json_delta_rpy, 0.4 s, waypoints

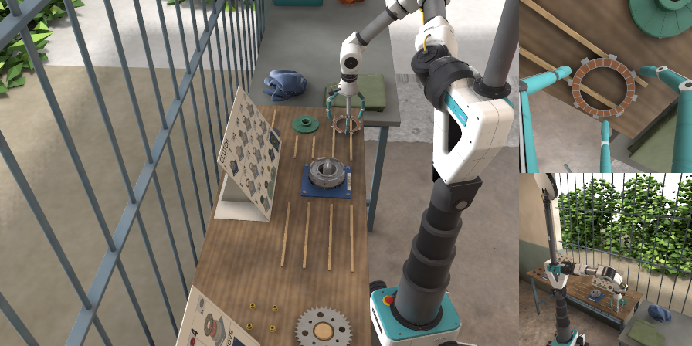R 134 -600 23, 0 0 -100, -22 -98 0, 124, tips 0 -69 200, 59 34 200, -60 34 200. Base. Camera 683 931 1257, -9 -72 -68, -98 17 -5

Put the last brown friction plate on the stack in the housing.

{"arm": {"position": {"x": 0.2, "y": 1.0, "z": -13.1}, "rotation": {"roll": -0.1, "pitch": -0.1, "yaw": 0.0}, "thumb": {"thumb_x": 0.0, "thumb_y": -0.2, "thumb_z": -0.4}, "index": {"index_x": 0.3, "index_y": 0.1, "index_z": 0.0}, "middle": {"middle_x": 0.0, "middle_y": -0.1, "middle_z": 0.0}}}
